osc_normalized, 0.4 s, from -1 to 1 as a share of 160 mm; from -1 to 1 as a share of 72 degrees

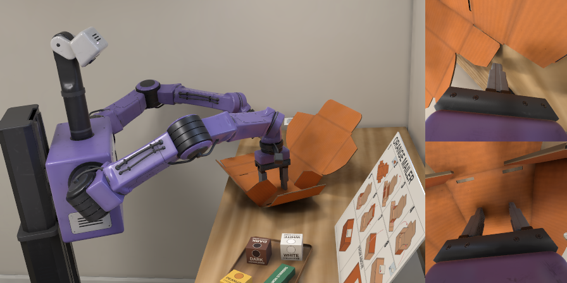R 583 -79 15, 0 0 -100, -99 -12 0, 55. L 667 184 34, 56 -41 -72, -11 83 -55, 0. Base. Camera 204 -1480 742, 14 92 -36, 98 -18 -10

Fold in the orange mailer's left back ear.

[0.000, 0.000, 0.000, 0.000, 0.000, 0.000, -0.18, -0.229, -0.193, 0.173, 0.007, 0.000, 0.001, 1.00, 0.000, 0.000, 0.001]
